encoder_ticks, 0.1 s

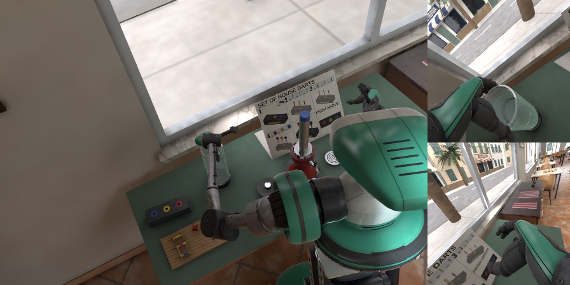R joints 13 29 -22 115 -11 -73 113, 554 -225 1127, 70 32 -64, 42 -91 0, 63, tips 15 8 124, 24 85 126, 7 86 125, -10 40 66, -22 39 59. L joints 18 46 -13 91 31 -65 28, 531 405 1029, 0 0 -100, -96 -27 0, 96, tips 15 14 122, 21 -106 124, 4 -101 125, -12 -101 122, -28 -99 105. Torso joints 460. Base. Camera -445 357 2325, 61 2 -79, -16 -97 -15
2191,2374,1800,3356,1920,1215,3331,63,15,8,124,24,85,126,7,86,125,-10,40,66,-22,39,59,2248,2570,1898,3083,2405,1304,2365,96,15,14,122,21,-106,124,4,-101,125,-12,-101,122,-28,-99,105,460,0,0,2048

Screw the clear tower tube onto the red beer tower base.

2192,2374,1800,3356,1920,1215,3331,63,15,8,124,24,85,126,7,86,125,-10,40,66,-21,40,59,2248,2570,1898,3083,2404,1305,2366,96,16,14,123,21,-108,123,4,-96,125,-12,-96,122,-28,-94,107,460,0,0,2048
